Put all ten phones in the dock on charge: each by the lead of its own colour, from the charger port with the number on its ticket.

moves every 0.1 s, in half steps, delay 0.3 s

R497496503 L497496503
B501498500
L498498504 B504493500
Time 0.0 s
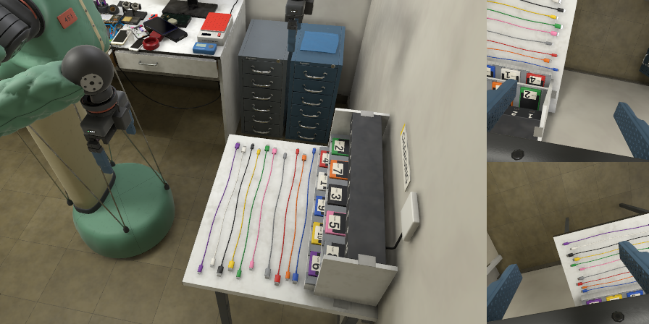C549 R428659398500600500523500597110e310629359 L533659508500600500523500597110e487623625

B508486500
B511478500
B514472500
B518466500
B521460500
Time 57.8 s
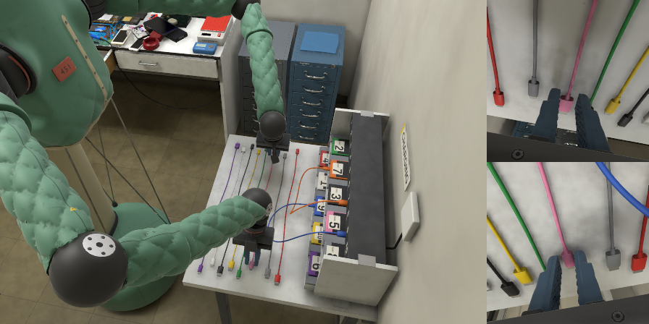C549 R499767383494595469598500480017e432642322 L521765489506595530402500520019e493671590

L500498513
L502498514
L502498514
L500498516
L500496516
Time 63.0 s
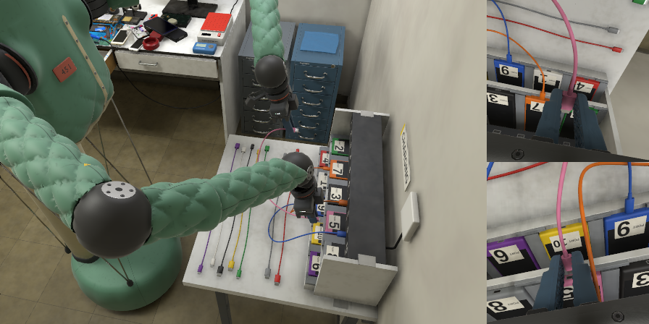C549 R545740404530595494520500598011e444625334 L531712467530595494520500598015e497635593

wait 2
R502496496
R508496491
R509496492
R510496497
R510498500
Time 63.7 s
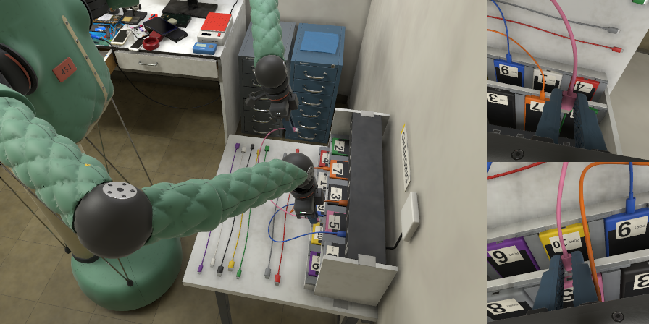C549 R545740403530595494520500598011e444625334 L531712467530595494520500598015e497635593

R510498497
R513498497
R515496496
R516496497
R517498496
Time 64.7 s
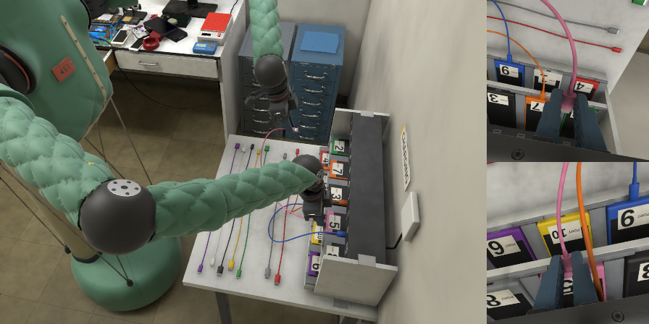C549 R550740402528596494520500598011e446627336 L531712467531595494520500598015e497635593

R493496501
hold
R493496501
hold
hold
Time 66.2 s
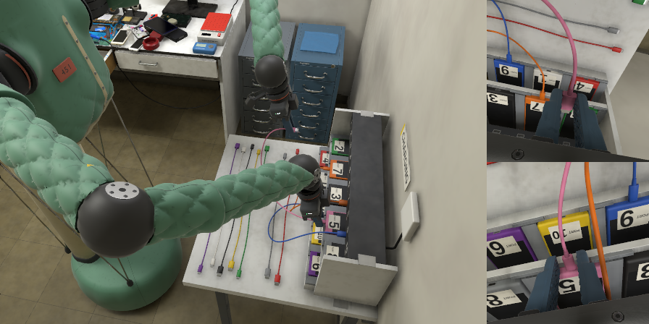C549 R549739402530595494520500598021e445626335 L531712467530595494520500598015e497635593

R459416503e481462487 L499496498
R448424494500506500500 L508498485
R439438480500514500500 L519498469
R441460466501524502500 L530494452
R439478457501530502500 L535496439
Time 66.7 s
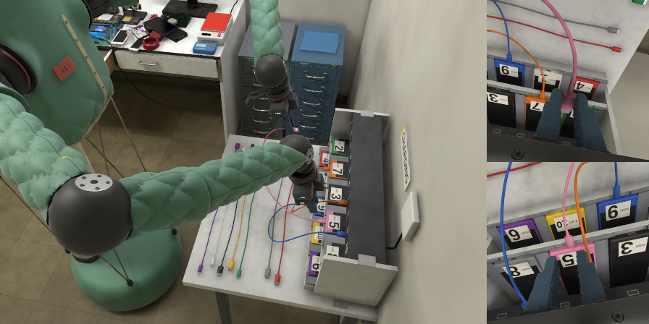C549 R542721403531595494520500598021e438614330 L531712467530595494520500598015e497634593

R439492455498534501500 L542496431
R438496453498536501500e470496476 L548496424
R438496453500536500500 L550494422
R437496456500534500500 L548496424
R441496458500532500500 L553508430
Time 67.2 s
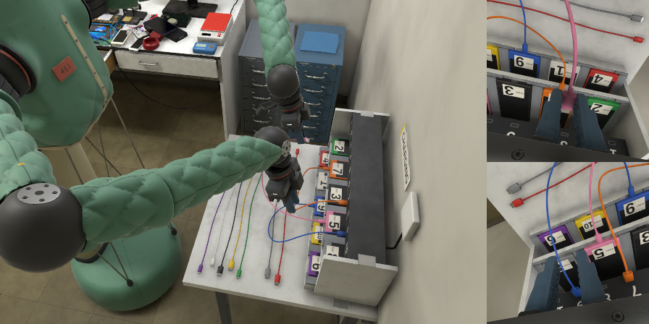C549 R526712394528595487541500591021e426609321 L540712453530595494520500598015e501635579

R449498464500528500500 L554524442
R459498472498524501500 L552536462
R469496481498518501500 L543538480
R481496493 L533536493
L520526499
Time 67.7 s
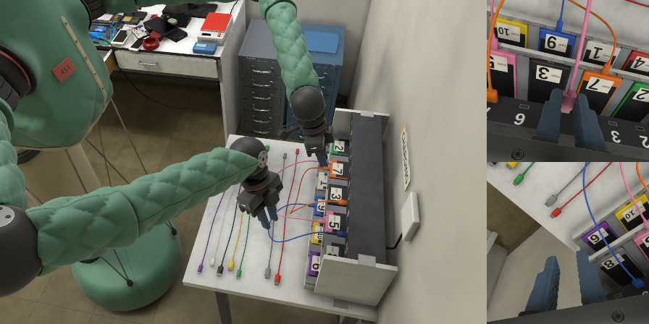C549 R511712382524595480566499575021e414608312 L554714433530595495520499598015e506638558

L510512502
hold
hold
hold
hold
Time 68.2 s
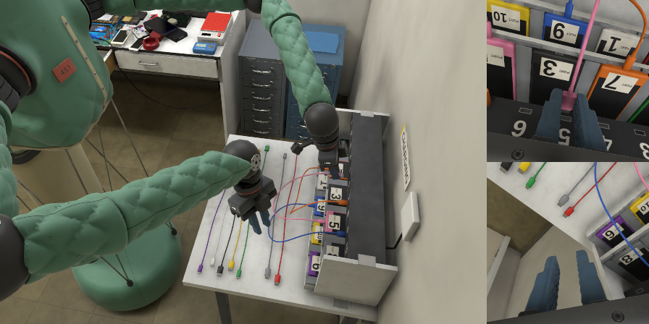C549 R507712380522595478572500569021e412609310 L562723430530595494520500598015e506643552

L498498504
R499498506
L498496504
hold
hold
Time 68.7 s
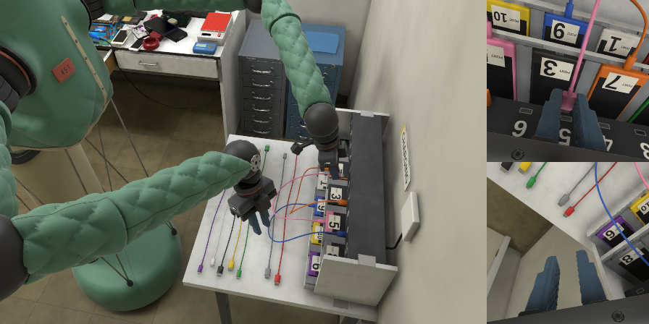C549 R507712379522595478572500569021e412609311 L562723430530595494520500598015e506643552

hold
L504496505
L509496508
L512496508
L511496504
L511496501
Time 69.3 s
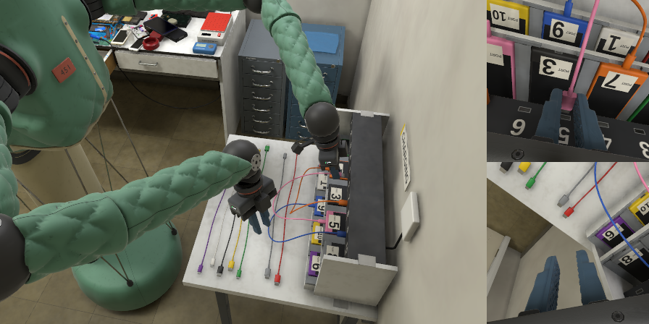C549 R507712380522595478572500569021e412609311 L563722430530595494520500598015e506643552

L512498498
L516496497
L519496497
L520496499
L520496499
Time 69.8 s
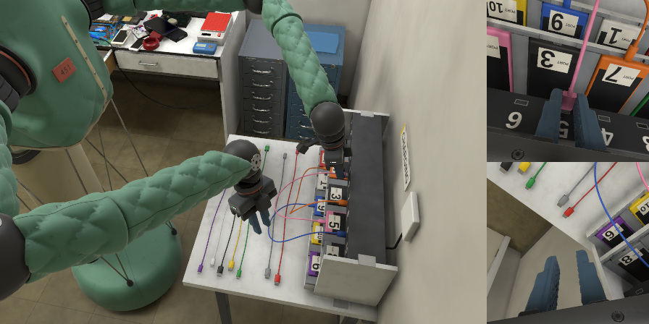C549 R507712380522595478572500569021e412609311 L566722430530595494520500598015e506644551

L516496500
hold
L508496501
L503496503
L498496504
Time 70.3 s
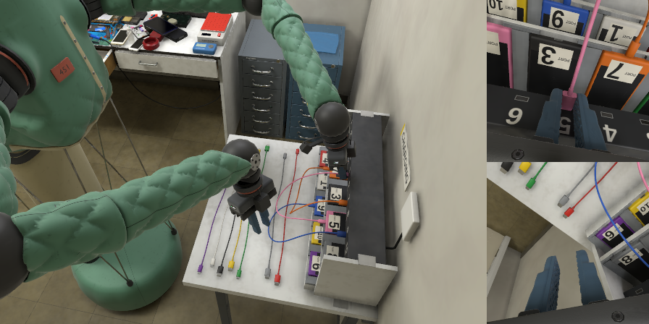C549 R507712380522595478572500569021e412609311 L567722430528596495520499598015e506644549

L495496504
hold
L494496502
hold
hold
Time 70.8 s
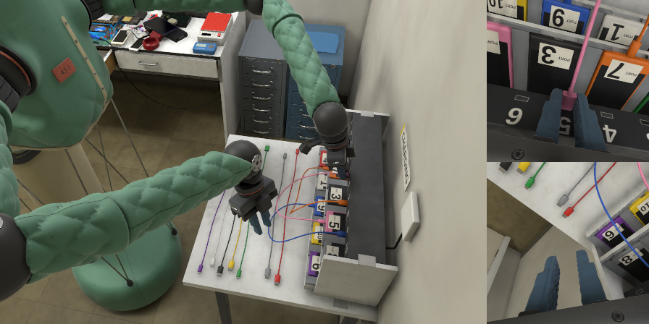C549 R507712380521595478572500569021e412609311 L567722430530595494520500598015e506644550

L495496504498500501510
L495496504498500501507
hold
hold
L497494503
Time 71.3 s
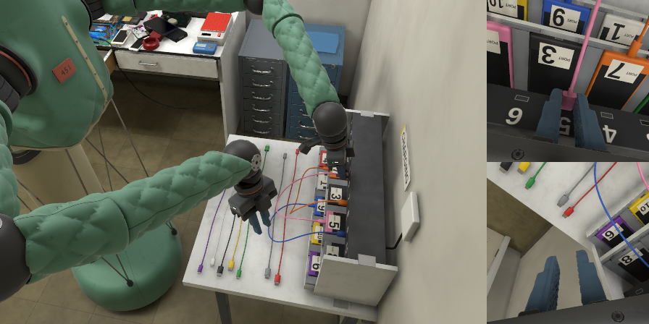C549 R507712380522595478572500569021e412609311 L567722430530595493520500598016e506644551

L494478502
R498496501500502500500 L491460502500498500500
R500496500500510500500e520502512 L480448507500494500500
R502496496500518500500e521498513 L466448510500488500500
R505496493500524500500 L453462516500476500500
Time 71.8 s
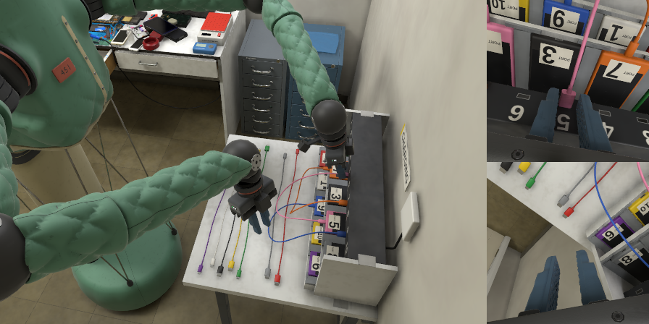C549 R507712380521595478572500569021e412609311 L566718430530595494519501598022e506642552

R506498492500530500500 L446480519500466500500
R506498492500534500500 L444488526501462502500e500494497
R507500489500536500500 L449492532501462502500
R508500491500536500500 L459494544500462500500
R505502491500536500500 L466498557500462500495
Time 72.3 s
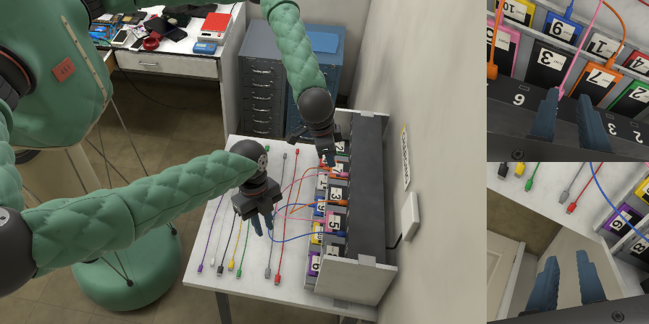C549 R508712378516595474585500553021e414608312 L556711434531595500499501600022e506637555

R506500492500536500500 L477496563500462500500
R506502492498536501500 L486498564500462500500
R505504493498536501500 L490498566500462500500
R505506493499536498500 L491500565501462502500
R505506493499536498500 L490500563501462502500
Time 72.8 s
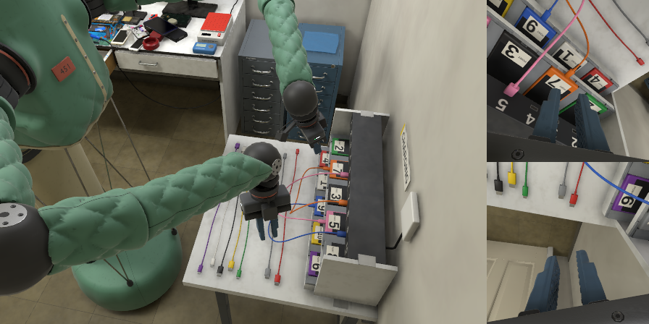C549 R511713374506595470598500522021e418609314 L548710447529595511465501594017e505635562

R506510492500534500500e529514520 L488500564500462500500
R512530490500528500500 L488498567500460500500
R519550489500518500500 L490500566500462500500
R516574494500508500500 L490500563500462500500
R512590498 L488500564500462500500
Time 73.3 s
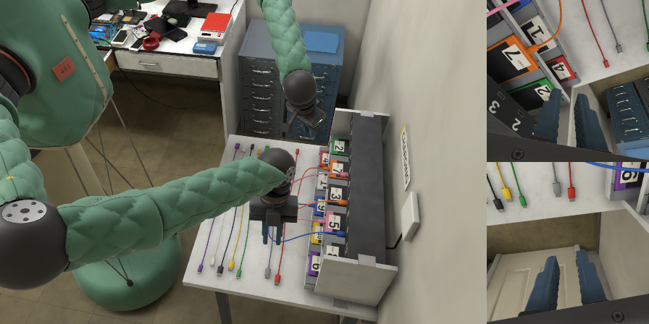C549 R513717372496595470599500489021e422611317 L545711464524595520434500575017e503636573

R507596502499500498500e544558528 L489500561500462500500e493506526
R505594506e544556531 L489502561500462500500
R504588507e541558531 L489506561500462500500
R504580507e537558529 L489516561501462502500
R502564506 L490532557501468502500
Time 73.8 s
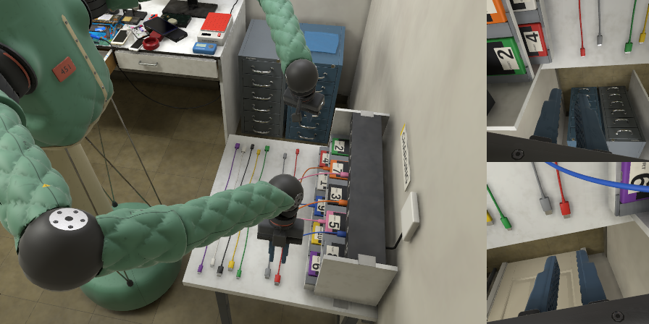C549 R517739370494595469599500483021e430622321 L543711480515595527412501548017e500638585

R501550504 L492552550500476500500
R498526504 L494578534500488500500
L498594517500496500500
L501604502
L502602493
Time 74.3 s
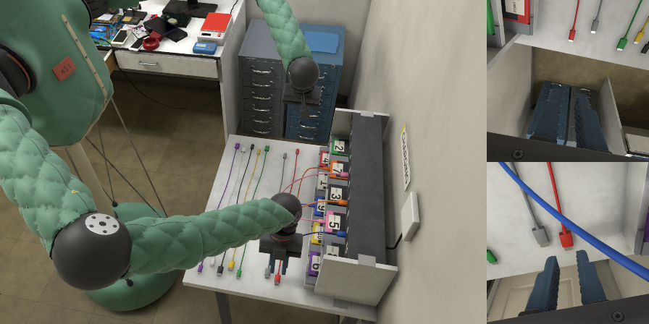C549 R518758372495595469599500483021e436633325 L541721495507595530402500521017e496642595

L501594492
L501588494
L501570494
L500548497
L497526500
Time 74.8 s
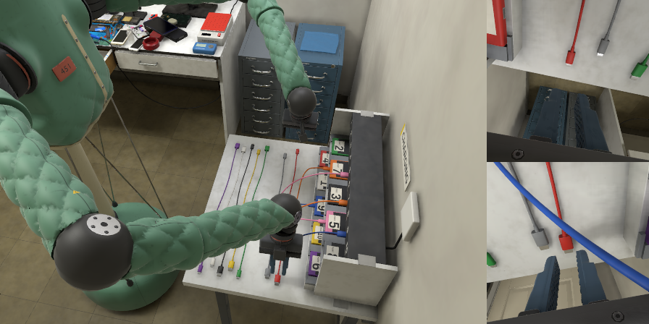C549 R518758372495595469599500484021e436634325 L542751494506595531402499520017e496658590

L498506501
L500498500
hold
hold
hold
L497498500
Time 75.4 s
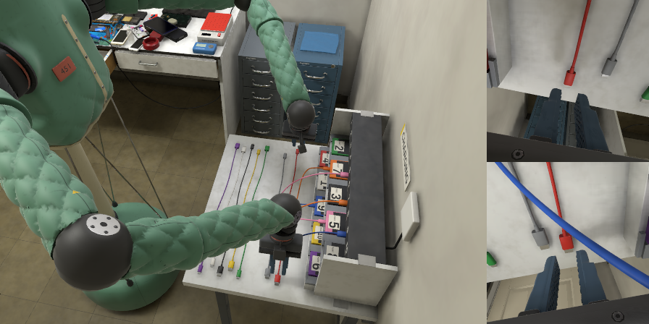C549 R518758372495595469599500484021e436633325 L543758494506595530402500521017e496661589

R499496498
L497496500
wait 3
R496512501500504500500 L498512501e506508479
R497526503500506500500 L497526500500498500500
R497530503 L499530498
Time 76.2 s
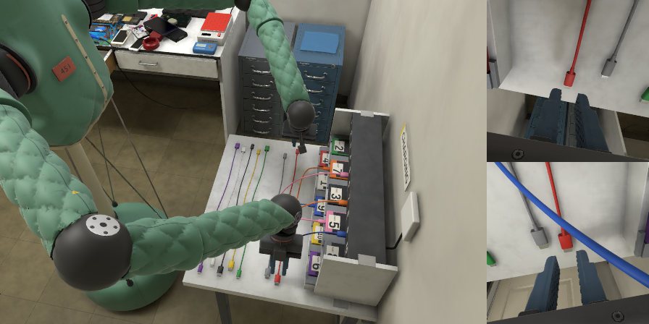C549 R518758371495595469599500484021e436634325 L543758493506595530402500521017e496661588

R498526501 L500526500
R497520500 L498520501
R497514500e506536508 L497514503
R498508501e505542506 L497510503
R497508503e501540504 L497508503
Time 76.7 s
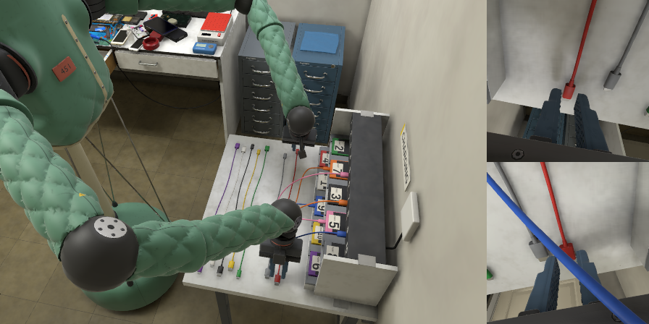C549 R518764372494595470598500481021e437637326 L543764493506595531402500520017e496664586

R498504501 L498504501
R497502500 L500502500
L496504501
R498500501
hold
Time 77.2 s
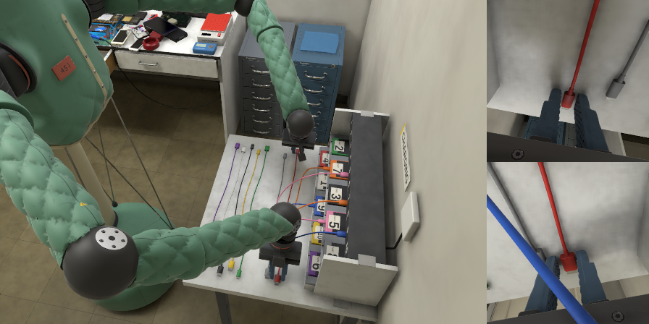C549 R518767371494595470598500481021e436643325 L543767493506595530402500520017e496665586

hold
R498500501500500500479 L498500501500500500483
hold
hold
hold
hold
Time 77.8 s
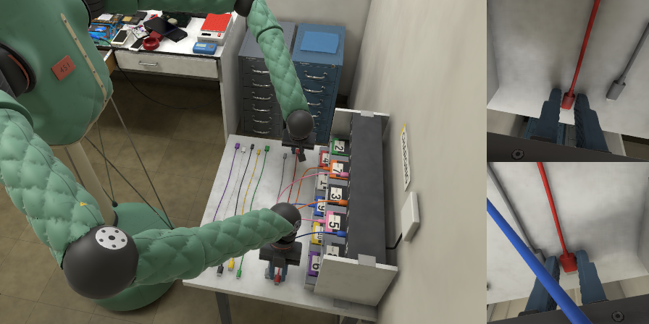C549 R518768371494595469598500481021e436643326 L543767493506595530402500520016e496665585

hold
R494492502 L496492501
R491476505 L492476499
R478464508500498500500 L474464500500502500500
R456462516500494500500 L450462502500508500500
R433470519500488500500 L428472508500514500500
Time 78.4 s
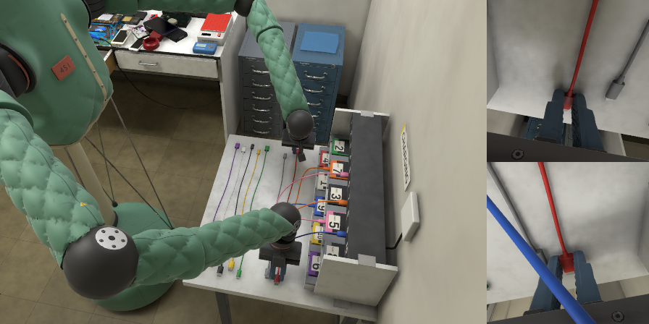C549 R518767372494595470598500481015e436643326 L542767493506595530402500520011e496665585

R415480523500484500500 L410480510500518500500
R407486525500482500500e475490479 L402484511500520500500e493504511
R406482528500480500500e478488482 L403482505500522500500e493496519
R419470534501478502500e482484484 L429480499498528501500
R443458537500474503500 L477482491500532503500
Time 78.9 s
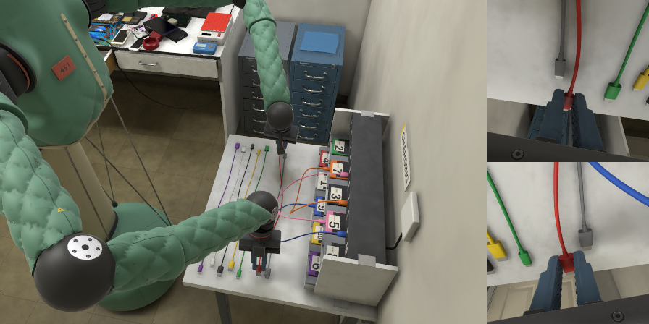C549 R500760377498595469600499492015e427637318 L523759495511595529405501532011e493661594

R469446538498470501500 L511482485501534502500
R492440538500466500500 L524484485500538500500
R507438536500464500500 L524486485500538500500
R511440535500464500500 L523488486500536500500
R515436534500464500500e516462516 L524486488500538500500
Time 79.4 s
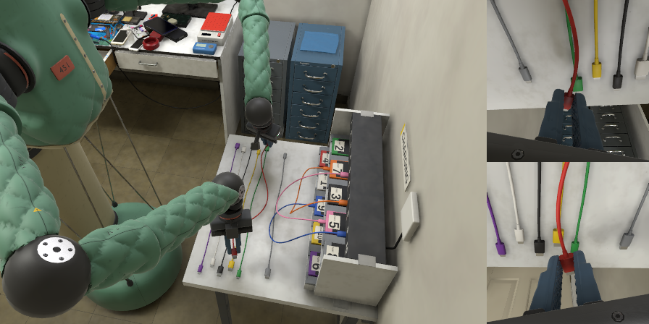C549 R487750386505595469599500515015e423632314 L517755493517595526417500556011e493658596

R515438534500464500500 L524488488499538498500
R519438536500462500500 L524488488499538498500
R523442538500462500500 L524488488500538500500
R528446539500464500500 L525488487500538500500
R532450541500464500500 L524488485500538500500
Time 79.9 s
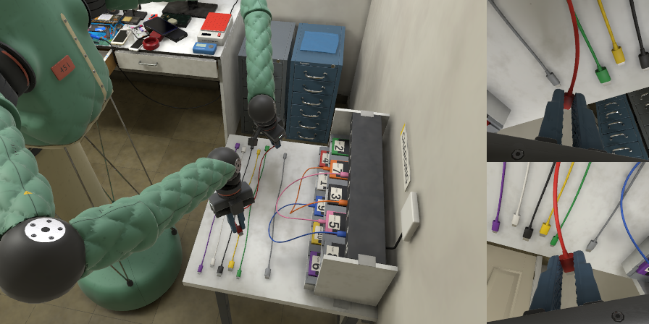C549 R492733395516595473586500550015e424619316 L524753489526595517445500583011e494653596

R534454542500464500500e527474527 L523490486500538500500e508484491
R539456541500464500500e528474531 L523488486499536498500
R541460544500464500500 L523488486499536498500
R544466544500464500500 L521492488500538500500
R547472544502464499500 L524494488500538500500
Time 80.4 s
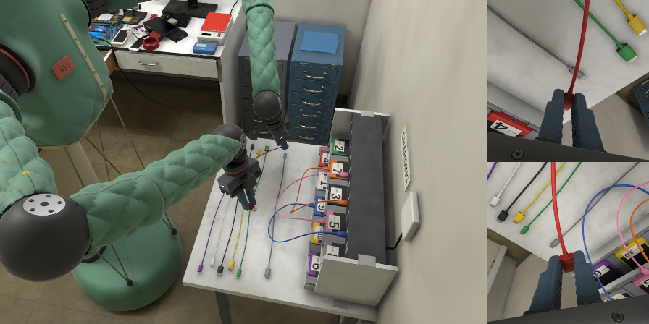C549 R500721405523595479567500574015e427613320 L530750485530595509473500596011e495649595

R550478542502464499500 L525496487500538500500
R550482539500466500500 L528500484500534500500
R546484537500468500500 L537504482500530500500
R538488531500472497500e529500528 L544514484500520500500
R529490525502478499500e525504524 L553526485
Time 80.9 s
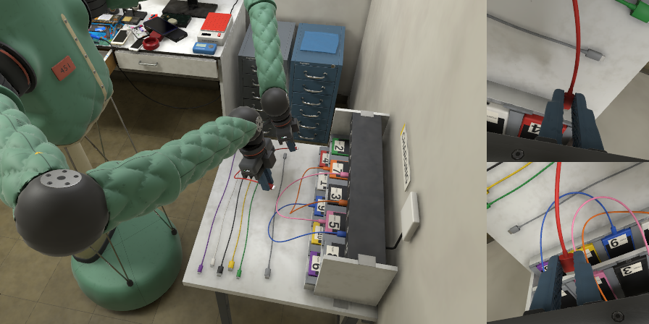C549 R513714416528595488539500592015e433608326 L537749481531595498508500600011e495646596

R518490516500486500500 L549532488
L536528491
R498496501 L522516495499500498500
L507506499
hold
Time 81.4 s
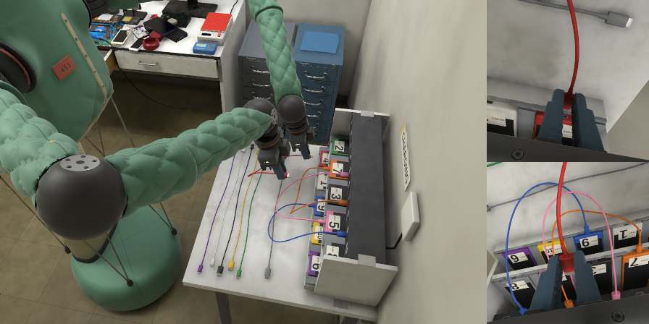C549 R522712423530595494520500598015e438607332 L550756477530595494519500598011e497648590

hold
hold
hold
hold
R499498498 L497498497
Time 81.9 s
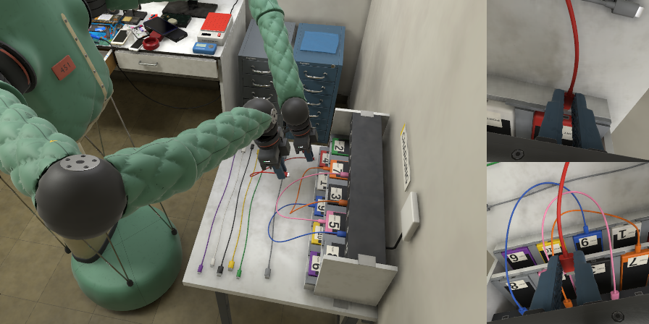C549 R522712423530595494520500598015e438607332 L552758477531595494520500598011e498649589

hold
R496498498
hold
hold
L505496503
L511494507
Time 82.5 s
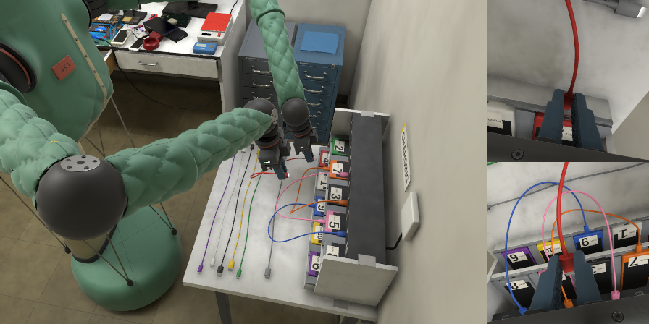C549 R522712422530595494520500598015e438607332 L552758477530595494520500598011e498650588

L511494504
L511496501
L512498498
L510496497
L512496495
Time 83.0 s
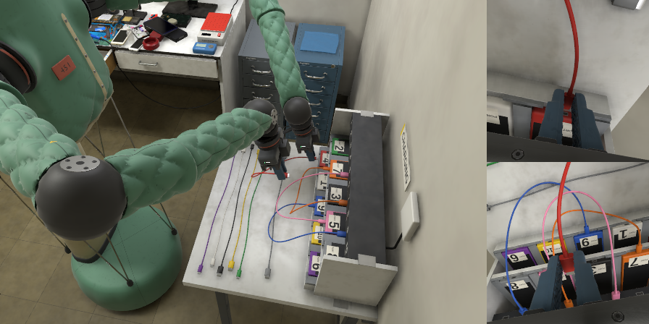C549 R522712422530595494520500598015e438607332 L554758477530595494519500598011e498649588

L517496496
L517496496
L516496497
hold
hold
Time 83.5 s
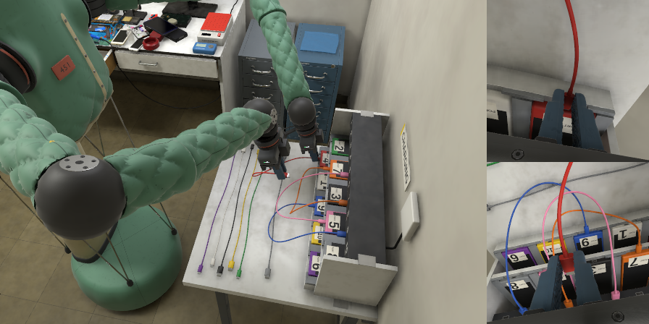C549 R522712422530595494520500598015e438607332 L557758477529595494519500598011e498650587

L509496498
L502496499
L497496500e504502489
L494496499
L494496499
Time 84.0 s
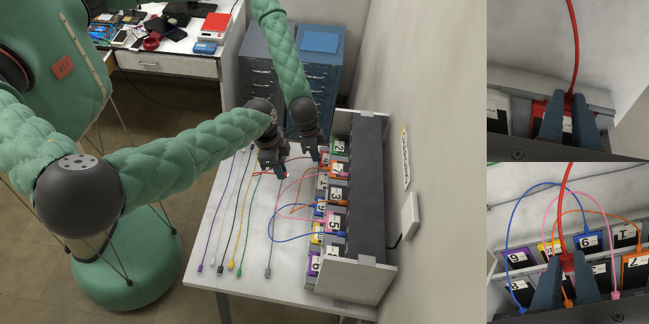C549 R522712422530595494520500598015e439607332 L557758477529596494520500598011e498650586

hold
hold
hold
L496496501
L496496501500500500510
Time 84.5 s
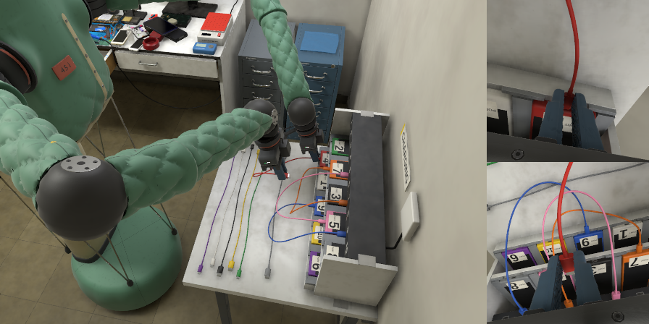C549 R522712422530595494520500598015e438607332 L557758477531595494519500598011e499649587

hold
hold
hold
R500496503 L497494500
R512498511 L496480501
R526498522 L493462504
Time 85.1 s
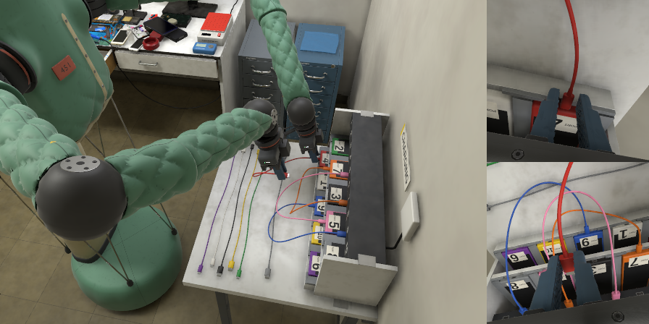C549 R522712422530595494520500598015e438607332 L556758477530595494520500598021e498649587

R541496531 L477448514
R553494539 L461440525
R564492549 L448432541
R570492556e560514575 L443428550
R574494558 L449430555501486502500
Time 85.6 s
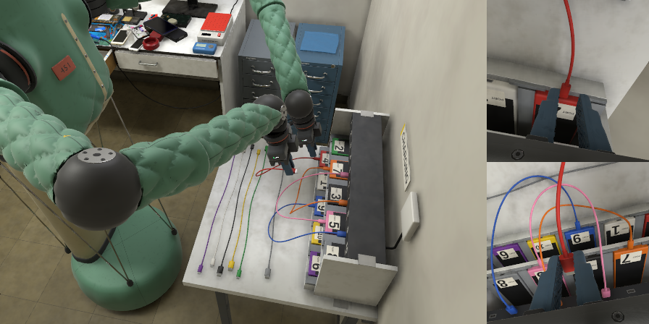C549 R529712427530595494520500598015e443608336 L553750479531595494519500598021e497645590

R577496555 L459436554501470502500
R577510545 L468440552500464500500e483478532
R574522532 L474440553500462500500
R562534519 L475438554501460502500
R548538504 L475440554501460502500
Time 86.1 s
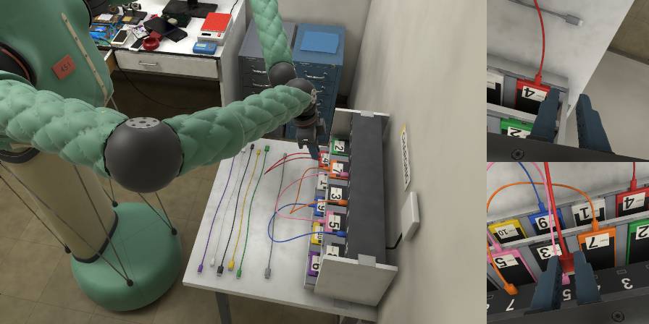C549 R550712441530595494520500598015e456610353 L541732492531595498506500600021e491636606

R533536496 L477440550500464500500
R522526495 L479446546500468500500
R509514495 L481456539501474502500
L486466530503480500500e494486508
L490478513502488499500
